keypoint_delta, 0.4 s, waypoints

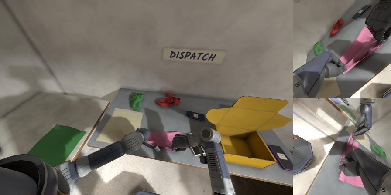R 182 669 258, 0 100 0, -97 0 25, 0, tips 15 48 123, 17 59 124, 7 45 63, -10 42 56, -22 42 51. L -10 629 295, 0 100 0, -34 0 -94, 0, tips 14 -49 123, 22 -50 126, 3 -51 127, -13 -47 122, -28 -49 109. Base. Head 10 42. Camera 685, 0 67 74, 100 0 0

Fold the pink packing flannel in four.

R503460506499500496501500501t507537474i507463477m500500500r499501499l500500500 L501477504498501495501501504t509459473i496526486m503517490r500499500l500499500
